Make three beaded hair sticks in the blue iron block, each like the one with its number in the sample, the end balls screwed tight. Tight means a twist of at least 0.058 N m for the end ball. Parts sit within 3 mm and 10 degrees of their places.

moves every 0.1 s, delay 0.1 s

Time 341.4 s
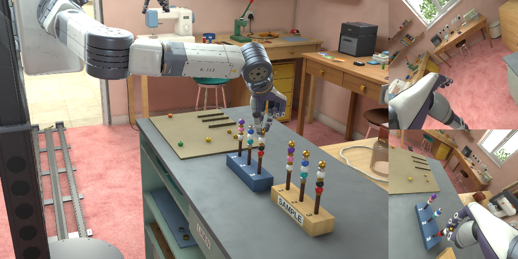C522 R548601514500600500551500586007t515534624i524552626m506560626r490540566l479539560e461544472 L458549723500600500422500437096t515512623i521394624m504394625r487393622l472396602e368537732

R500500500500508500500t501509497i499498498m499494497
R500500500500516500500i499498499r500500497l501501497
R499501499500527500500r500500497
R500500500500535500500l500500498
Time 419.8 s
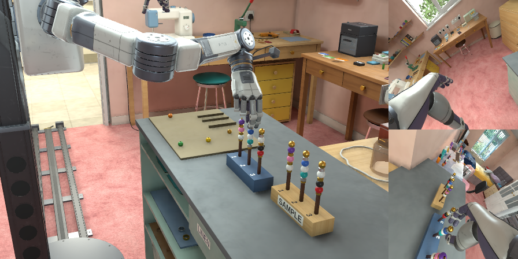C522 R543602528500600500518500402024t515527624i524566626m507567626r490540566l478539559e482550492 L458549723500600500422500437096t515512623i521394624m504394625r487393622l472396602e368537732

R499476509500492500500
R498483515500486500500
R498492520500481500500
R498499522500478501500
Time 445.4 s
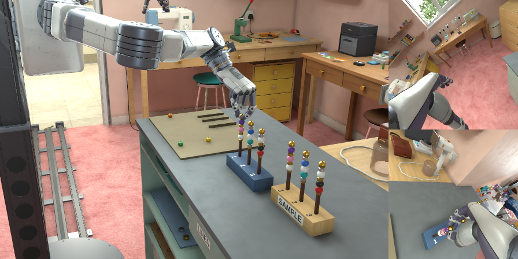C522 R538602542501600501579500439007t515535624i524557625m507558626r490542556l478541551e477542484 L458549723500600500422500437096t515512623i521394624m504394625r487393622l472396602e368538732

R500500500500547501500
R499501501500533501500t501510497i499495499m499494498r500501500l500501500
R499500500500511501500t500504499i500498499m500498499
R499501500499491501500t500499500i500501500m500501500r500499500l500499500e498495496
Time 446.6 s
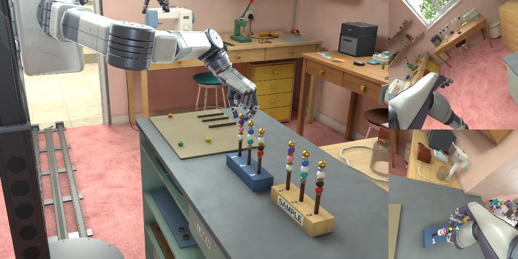C522 R537602542499600499598501478017t515531625i524562625m506563626r490541559l478539554e470541478 L458549723500600500422500437096t515512623i521394624m504394625r487393622l472396602e368538732

R501499499501450499500i500501501r500500502l500500502
R501499500501454500500
R501500499501458500500r500500502
R501499500501459500500r500500502l501500502
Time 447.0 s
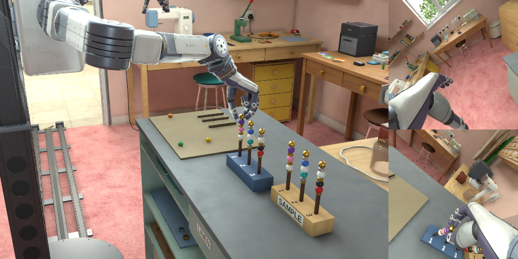C522 R537602542499600499590501543017t515530625i523563626m506563626r490540563l478539557e461539471 L458549723500600500422500437096t515512623i521394624m504394625r487393622l472396602e368538732

R501499499501460499500r500500502
R501499500501460499500t500505500i500494500m500496500r500500502e511500506
R501500500500465500500t500506500i500493500m500494500
R501500501500472500500i500492499m500494499
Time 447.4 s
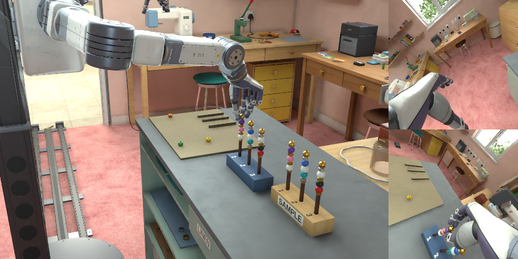C522 R537602542500600500557500582016t515531625i523562626m506562626r490540565l479539559e462539472 L458549723500600500422500437096t515512623i521394624m504394625r487393622l472396602e368537732

R500500501500482500500t500501499i500492499m500499499
Rt500506498i500497499m500497499
Rt500511496i499496498m500496498r500500498l500500499
Rt501513496m500495498r500500497l500500497
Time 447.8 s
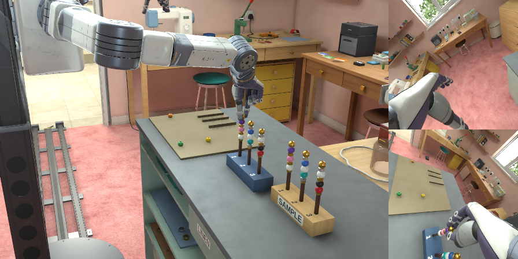C522 R538602542500600500533500595009t515533625i524555626m506559625r490540566l479539559e466539474 L458549723500600500422500437096t515512623i521394624m504394625r487393622l472396602e368537732

Rt501511497l501500497
R500500500500503500500i499496499m499494498r500500497
R500500500500510500500r500500497l501501498
R500500500500520500500l500500498
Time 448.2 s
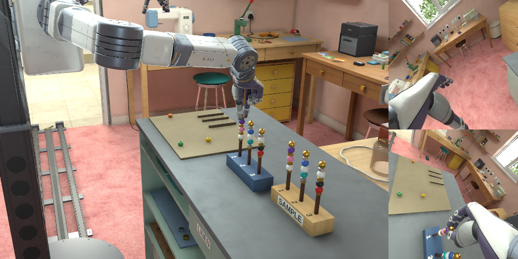C522 R538602542500600500533500594007t516535624i524556626m506559626r490540562l479539556e465539474 L458549723500600500422500437096t515512623i521394624m504394625r487393622l472396602e368537732

R500500499500530500500r500500497l500500498
R499500499500536500500l500500498
R499500500500539500500i499495498r500501497l500501498
R500500501500541500500t500512497m500493497l500501498
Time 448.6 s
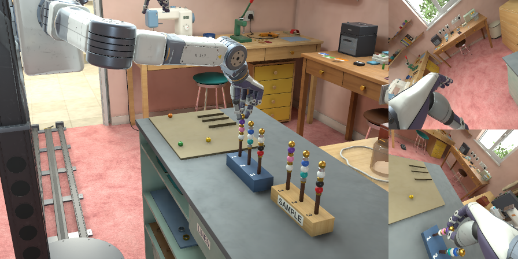C522 R538602542500600499563501578007t516535624i524555626m506559626r490540559l479540554e462538472 L458549723500600500422500437096t515512623i521394624m504394625r487393622l472396602e368537732

R500500501501541500500t501513496i498494498l500501498
R501500500501543499500t501514496r500501499
R501500500500547500500l500501499e515501508
R501500500500551500500r500501499
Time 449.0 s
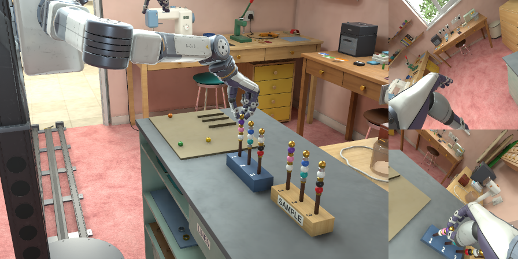C522 R537602542500600500593500536006t515535625i523555626m506559626r490541557l478541551e461539471 L458549723500600500422500437096t515512623i521394624m504394625r487393622l472396602e368537732

R501500501500555500500m500492497r499501499
R501501501500558500500
R501501500499559500500e541507536
R501501500499560501500
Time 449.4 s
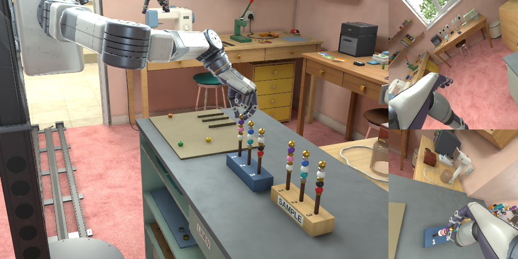C522 R537602542500600501595500468006t515536625i523555626m506559626r490542556l478542551e471540479 L458549723500600500422500437096t515512623i521394624m504394625r487393622l472396602e368538732

R500500500499560501500
R500501500500556501500e531507538
R499501500499543501500
R499500500499526501500t500509497i499496498m500495497
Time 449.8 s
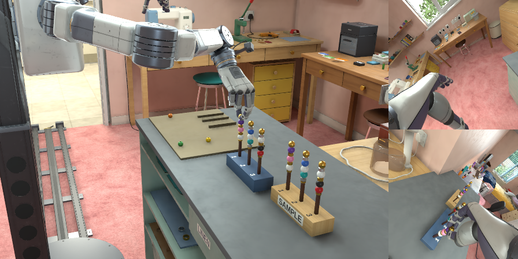C522 R538602542501600501546500411006t515536625i523555626m506559626r490542556l478542551e484543493 L458549723500600500422500437096t515512623i521394624m504394625r487393622l472396602e368538732

R499500500500505501500t500502500i500499500m500499500
R500501500500485501500t500498500i500502500m500502500
R500501500500464501500t500497500i500504500m500503500
R500501500500450500500t500495500i500508500m500505500r500500501l500500501
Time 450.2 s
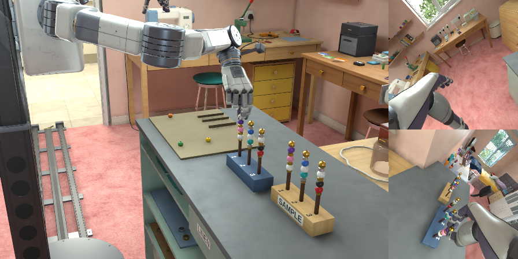C522 R538602542500600500533500406009t515534625i524556626m506560626r490542556l478542551e486544496 L458549723500600500422500437096t515512623i521394624m504394625r487393622l472396602e368538732

R499500499500442500500t500495499m500504499r500500503l501498503
R499499499500440500500t500498500i500504500m500501500r500499504l501497504
R499499500500441500500r500498507l500499503
R500500500501441499500t500501500m500498500l500500502
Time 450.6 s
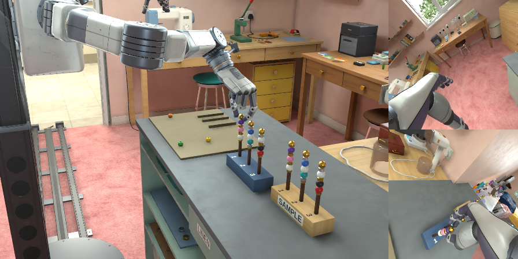C522 R538602542499600500586500448019t515529624i524563626m506565626r490542559l478540554e475542483 L458549723500600500422500437096t515512623i521394624m504394625r487393622l472396602e368538732

R500500500501444499500r500500504l500500502
R500499500501447499500r500500502
R500499500501452500500r500500502l500500502
R501499500501455500500l501500502
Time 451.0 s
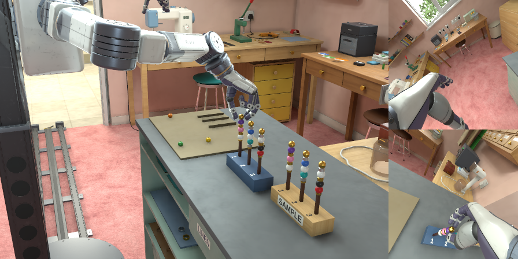C522 R537602542499600499598501518017t515530624i523563626m506563626r490540564l478540556e463539473 L458549723500600500422500437096t515512623i521394624m504394625r487393622l472396602e368538732

R501499499501458500500
R501499499501459499500l501500502
R501500499501460499500e507499504
R501500500501461499500t500505500i500494500m500494500
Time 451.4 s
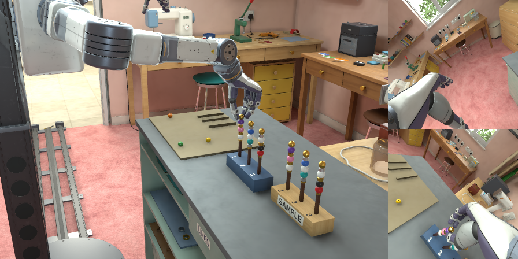C522 R537602542499600499573501568017t515530624i523563626m506563626r490540566l479539558e461539471 L458549723500600500422500437096t515512623i521394624m504394625r487393622l472396602e368538732

R501499501501467500500
R500500501500475500500t500505500i500494500m500494500
Rt499500500i500493500m500499500
R500500500500498500500i500495500m500500499
